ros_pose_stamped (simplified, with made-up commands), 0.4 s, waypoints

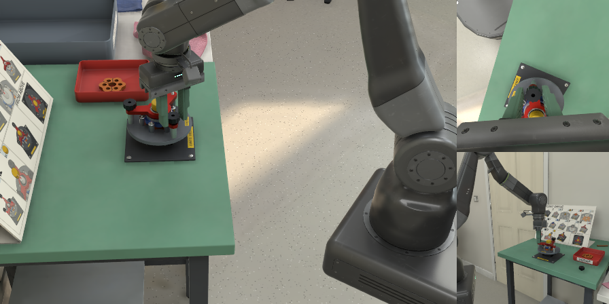R 522 86 937, 0 0 -100, 44 90 0, 31. Base. Camera -81 912 1705, 38 -66 -64, -85 -52 3
pose: {position: {x: 0.5219, y: 0.0859, z: 0.9365}, orientation: {x: -0.226, y: -0.974, z: 0.002, w: 0.000}}
gripper: {position: 0.0309}
base: {forward: 0.0000, left: 0.0000, turn_left: 0.000}

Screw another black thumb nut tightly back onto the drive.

pose: {position: {x: 0.5218, y: 0.0861, z: 0.9364}, orientation: {x: 0.026, y: -1.000, z: 0.002, w: 0.001}}
gripper: {position: 0.0199}
